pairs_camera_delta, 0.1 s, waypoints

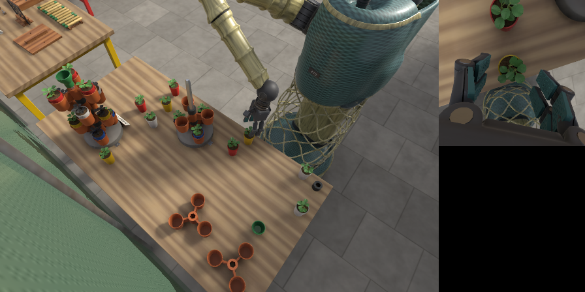R 153 -92 1206, -16 54 82, -26 -83 49, 74. Base. Camera 1129, 0 -50 -86

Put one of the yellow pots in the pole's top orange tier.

position x=-1 y=+12 z=+19 rotation rx=+0.0 ry=-0.1 rz=+0.3 | base forward=+0 left=+0 turn_left=+0.1
